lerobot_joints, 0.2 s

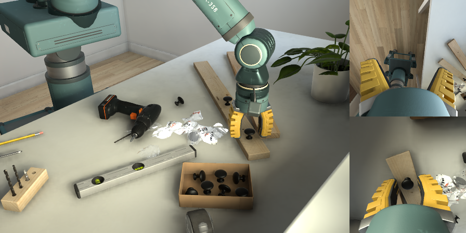R joints 91 54 22 68 -31 43 -115, 178 -770 738, 0 0 -100, -82 58 0, 41. L joints -33 40 -7 96 -16 55 38, 521 -38 1020, 0 0 -100, 0 -100 0, 87. Torso joints 96. Camera -344 -1233 1184, 49 71 -51, 81 -59 -5
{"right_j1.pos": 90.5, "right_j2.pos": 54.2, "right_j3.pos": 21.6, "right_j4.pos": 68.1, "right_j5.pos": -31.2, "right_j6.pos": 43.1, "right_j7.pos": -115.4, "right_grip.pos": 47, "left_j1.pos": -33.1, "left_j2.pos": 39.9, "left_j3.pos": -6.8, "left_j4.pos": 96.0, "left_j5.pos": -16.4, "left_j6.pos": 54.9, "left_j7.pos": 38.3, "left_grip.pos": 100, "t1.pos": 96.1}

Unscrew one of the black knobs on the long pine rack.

{"right_j1.pos": 87.7, "right_j2.pos": 53.6, "right_j3.pos": 16.3, "right_j4.pos": 68.0, "right_j5.pos": -25.3, "right_j6.pos": 42.0, "right_j7.pos": -91.1, "right_grip.pos": 45, "left_j1.pos": -33.0, "left_j2.pos": 40.0, "left_j3.pos": -6.8, "left_j4.pos": 96.0, "left_j5.pos": -16.4, "left_j6.pos": 54.8, "left_j7.pos": 38.2, "left_grip.pos": 100, "t1.pos": 96.6}
